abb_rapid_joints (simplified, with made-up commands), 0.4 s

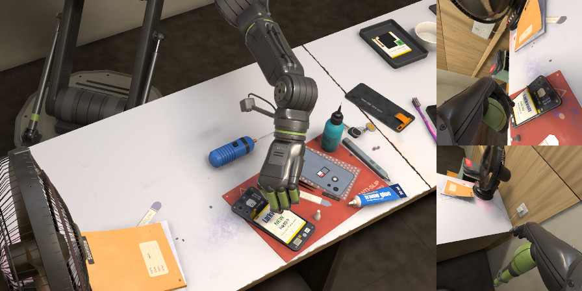R joints 108 14 -80 108 -106 100 -89, 425 28 303, 0 0 -100, 100 0 0, 96, tips 15 -12 123, 21 106 124, 4 106 125, -13 107 122, -28 104 102. L joints 47 51 -12 42 63 -53 -61, 577 644 52, 17 34 -93, -95 31 -6, 0, tips 21 -44 80, 17 -48 125, 6 -43 75, -10 -40 66, -22 -39 60. Torso joints 352. Camera 1325 641 1065, -65 -11 -76, -24 97 6
T_ROB_R: MoveAbsJ [108.4,14.3,-79.8,108.1,-105.7,100.4,-89.3], v10, fine, tool0;
T_ROB_R: g_MoveTo 96.0;
T_ROB_R: Set_thumb [14.9,-12.0,123.1];
T_ROB_R: Set_index [21.1,105.6,124.2];
T_ROB_R: Set_middle [3.9,106.3,125.3];
T_ROB_R: Set_ring [-12.6,106.7,121.6];
T_ROB_R: Set_little [-28.2,104.3,102.2];
T_ROB_L: MoveAbsJ [46.6,51.3,-11.7,41.6,63.1,-53.2,-61.0], v10, fine, tool0;
T_ROB_L: g_MoveTo 0.0;
T_ROB_L: Set_thumb [21.2,-44.3,80.4];
T_ROB_L: Set_index [17.4,-48.5,124.8];
T_ROB_L: Set_middle [5.8,-43.4,74.5];
T_ROB_L: Set_ring [-10.2,-40.4,66.4];
T_ROB_L: Set_little [-21.9,-38.6,59.9];
Set_torso [351.7];

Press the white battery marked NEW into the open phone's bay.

T_ROB_L: MoveAbsJ [36.8,50.7,-4.3,46.1,64.7,-43.5,-45.1], v100, fine, tool0;
T_ROB_L: Set_thumb [21.2,-44.5,80.6];
T_ROB_L: Set_index [17.6,-48.1,124.8];
T_ROB_L: Set_middle [5.8,-43.9,74.9];
T_ROB_L: Set_ring [-10.2,-40.5,66.4];
T_ROB_L: Set_little [-21.8,-38.6,59.8];
